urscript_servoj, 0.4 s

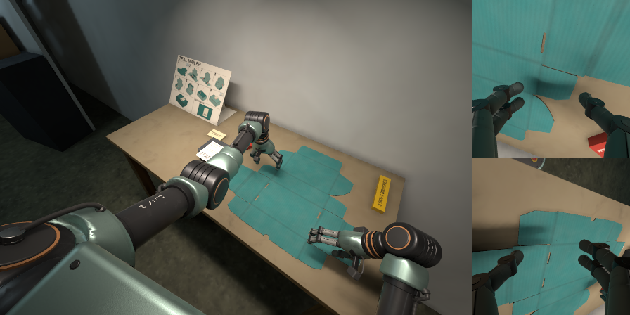R joints 4 -7 114 23 -109 -83, 450 -103 79, 13 47 -88, -6 88 46, 76, tips 0 -47 146, 12 46 147, -12 46 147. L joints 54 -2 38 11 -82 -90, 706 168 68, 17 -21 -96, 3 98 -21, 75, tips 0 47 146, 12 -45 147, -12 -45 147. Torso joints 779. Base. Camera 127 35 693, 63 30 -71, 43 -90 0
servoj([0.0765, -0.1139, 1.9877, 0.3929, -1.8939, -1.4445]) # right
rq_move(102) # right
set_thumb([0.000, -0.047, 0.146]) # right
set_index([0.012, 0.046, 0.147]) # right
set_middle([-0.012, 0.046, 0.147]) # right
servoj([0.9456, -0.0363, 0.6562, 0.1863, -1.4238, -1.5690]) # left
rq_move(103) # left
set_thumb([0.000, 0.047, 0.146]) # left
set_index([0.012, -0.045, 0.147]) # left
set_middle([-0.012, -0.045, 0.147]) # left
set_torso([0.779])
set_base([0.000, 0.000, 0.0000])

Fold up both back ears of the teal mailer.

servoj([0.0436, -0.1032, 1.9243, 0.3936, -1.8049, -1.4819]) # right
rq_move(101) # right
servoj([0.9084, -0.0355, 0.6233, 0.1917, -1.3211, -1.5912]) # left
rq_move(102) # left
set_index([0.012, -0.046, 0.147]) # left
set_middle([-0.012, -0.046, 0.147]) # left
set_base([0.000, 0.000, 0.0001])
